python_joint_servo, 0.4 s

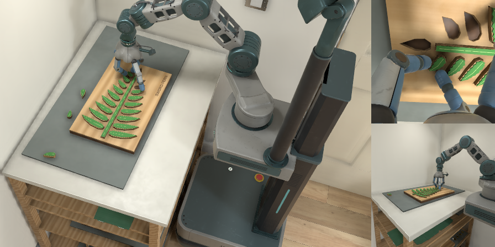R joints 57 -62 39 89 -1 52 -42, 589 -94 53, 0 2 -100, 67 75 1, 16, tips 0 -17 157, 115 0 145, 0 18 157, -115 0 146. Torso joints 594. Base. Camera 91 1109 1491, 11 -58 -81, -95 -29 8
arm.servo_j([0.989, -1.077, 0.686, 1.559, -0.025, 0.899, -0.733])
arm.gripper.move(0.016)
arm.move_thumb(0.000, -0.017, 0.157)
arm.move_index(0.115, 0.000, 0.145)
arm.move_middle(0.000, 0.018, 0.157)
arm.move_ring(-0.115, 0.000, 0.146)
torso.move(0.594)
base.move(0.000, 0.000, 0.000)

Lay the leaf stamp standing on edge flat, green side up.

arm.servo_j([0.899, -1.076, 0.660, 1.533, -0.019, 0.955, -0.606])
arm.gripper.move(0.086)
arm.move_thumb(0.000, -0.053, 0.158)
arm.move_index(0.122, 0.000, 0.140)
arm.move_middle(0.000, 0.058, 0.157)
arm.move_ring(-0.122, 0.000, 0.140)
